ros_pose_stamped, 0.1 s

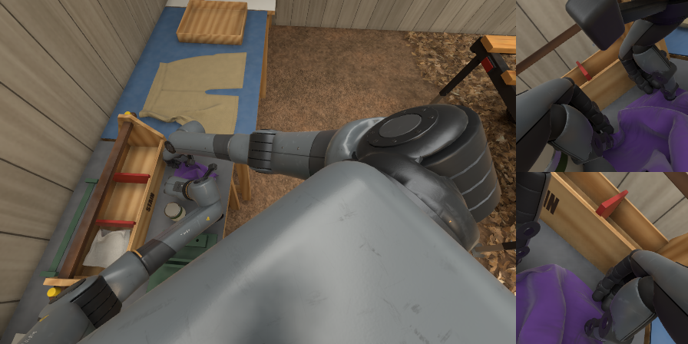R 619 -10 17, 2 -1 -100, 57 82 0, 22, tips 17 18 124, 25 59 124, 6 54 124, -13 40 67. L 502 30 48, 26 7 -96, -72 -66 -24, 0, tips 17 -36 123, 24 -49 124, 6 -46 124, -14 -43 56. Base. Head -36 64. Camera 97 -36 783, 36 -26 -90, -58 -81 0
right_pose: {position: {x: 0.6187, y: -0.0102, z: 0.0171}, orientation: {x: 0.300, y: 0.954, z: -0.004, w: 0.010}}
right_gripper: {position: 0.0218}
right_thumb: {thumb_x: 0.0166, thumb_y: 0.0179, thumb_z: 0.1238}
right_index: {index_x: 0.0245, index_y: 0.0585, index_z: 0.1243}
right_middle: {middle_x: 0.0056, middle_y: 0.0538, middle_z: 0.1244}
right_ring: {ring_x: -0.0131, ring_y: 0.0404, ring_z: 0.0670}
left_pose: {position: {x: 0.5019, y: 0.0299, z: 0.0476}, orientation: {x: -0.904, y: 0.406, z: -0.105, w: 0.084}}
left_gripper: {position: 0.0000}
left_thumb: {thumb_x: 0.0166, thumb_y: -0.0360, thumb_z: 0.1225}
left_index: {index_x: 0.0236, index_y: -0.0491, index_z: 0.1244}
left_middle: {middle_x: 0.0056, middle_y: -0.0455, middle_z: 0.1235}
left_ring: {ring_x: -0.0136, ring_y: -0.0428, ring_z: 0.0563}
base: {forward: 0.0000, left: 0.0000, turn_left: 0.000}
head: {pan: -0.625, tilt: 1.119}

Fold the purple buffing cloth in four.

right_pose: {position: {x: 0.6159, y: -0.0142, z: 0.0072}, orientation: {x: 0.301, y: 0.954, z: -0.005, w: 0.007}}
right_gripper: {position: 0.0186}
right_thumb: {thumb_x: 0.0169, thumb_y: 0.0203, thumb_z: 0.1237}
right_index: {index_x: 0.0247, index_y: 0.0595, index_z: 0.1247}
right_middle: {middle_x: 0.0056, middle_y: 0.0488, middle_z: 0.1244}
right_ring: {ring_x: -0.0131, ring_y: 0.0405, ring_z: 0.0671}
left_pose: {position: {x: 0.5038, y: 0.0298, z: 0.0465}, orientation: {x: -0.904, y: 0.406, z: -0.104, w: 0.083}}
left_thumb: {thumb_x: 0.0222, thumb_y: -0.0706, thumb_z: 0.1052}
left_index: {index_x: 0.0218, index_y: -0.0302, index_z: 0.1150}
left_middle: {middle_x: 0.0056, middle_y: -0.0298, middle_z: 0.1125}
left_ring: {ring_x: -0.0134, ring_y: -0.0425, ring_z: 0.0565}
base: {forward: 0.0001, left: 0.0000, turn_left: 0.000}
